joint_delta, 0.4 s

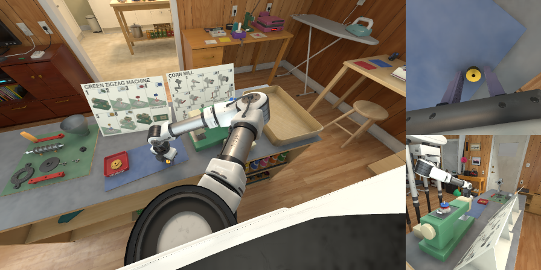R joints 51 95 -114 128 -101 68 -63, 596 62 22, 0 0 -100, -62 -78 0, 40. Torso joints 648. Base. Camera 241 -21 671, 57 -17 -80, -29 -96 0

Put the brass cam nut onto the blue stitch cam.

R501502502501503501500460 B500500500
